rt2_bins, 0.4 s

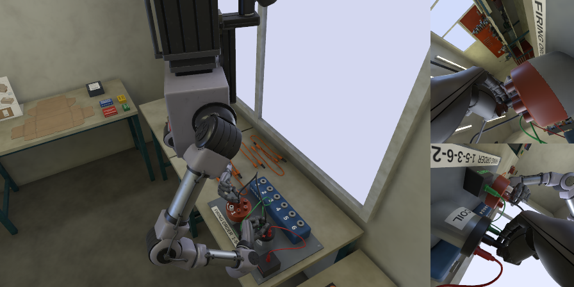R 212 -144 970, 92 37 -11, -37 93 5, 6, tips 12 37 123, 22 59 125, 5 58 126, -12 43 56, -28 40 51. L 127 12 963, 59 -81 1, 80 58 -13, 5, tips 11 -37 124, 21 -58 127, 5 -58 125, -12 -43 56, -28 -41 51. Base. Camera -15 -819 1983, 6 77 -64, 99 -13 -6

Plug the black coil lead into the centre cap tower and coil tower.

0 129 131 138 133 125 129 252 124 94 147 130 150 137 128 150 138 128 127 134 128 127 133 128 128 128 128 128 128 245 124 159 143 130 104 136 128 110 135 128 131 134 128 130 133 128 128 128
